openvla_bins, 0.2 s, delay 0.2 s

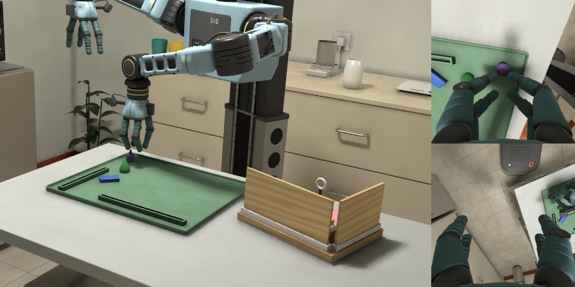R -391 -290 1746, -6 95 31, 63 28 -73, 112, tips 19 -66 131, 19 66 131, -19 66 131, -19 -66 131. L -220 2 1640, -6 95 30, 37 -26 89, 14, tips 18 15 131, 19 -16 131, -19 -15 131, -19 15 131. Base. Camera 577, 6 -95 -31

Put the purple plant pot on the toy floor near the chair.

128 128 128 128 128 128 255 128 128 128 128 128 128 128 128 128 128 128 128 128 129 128 128 128 128 41 128 132 128 128 124 128 128 124 128 128 132 128 128 128 128
